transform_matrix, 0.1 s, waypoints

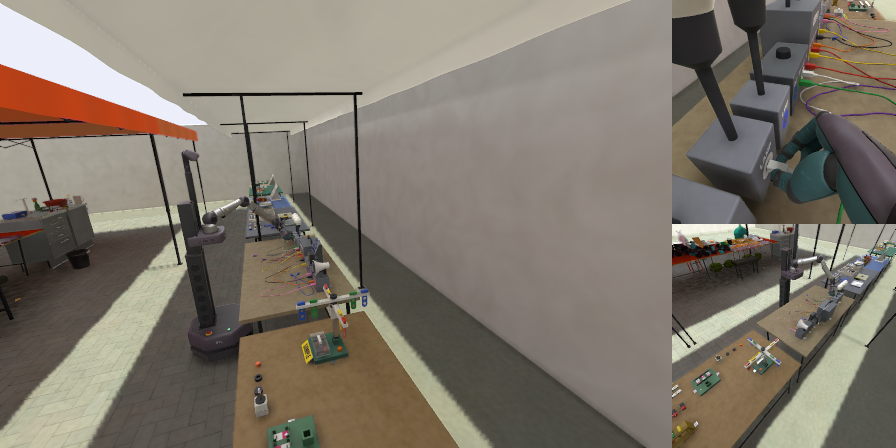R 720 124 55, 60 -3 -80, -5 -100 0, 0, tips 15 37 124, 16 57 126, 7 45 63, -10 43 56, -22 42 51. Base. Camera 387 -2406 882, 28 92 -27, 95 -31 -5
matrix: 0.800 -0.055 0.597 0.720 -0.043 -0.998 -0.034 0.124 0.598 0.001 -0.801 0.055; gripper: 0.000; thumb: 0.015 0.037 0.124; index: 0.016 0.057 0.126; middle: 0.007 0.045 0.063; ring: -0.010 0.043 0.056; little: -0.022 0.042 0.051
base: 0.000 0.000 0.000

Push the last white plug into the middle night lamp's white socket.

matrix: 0.797 -0.037 0.603 0.729 -0.032 -0.999 -0.019 0.127 0.603 -0.004 -0.798 0.056; thumb: 0.021 0.064 0.111; index: 0.022 0.026 0.110; ring: -0.011 0.043 0.056
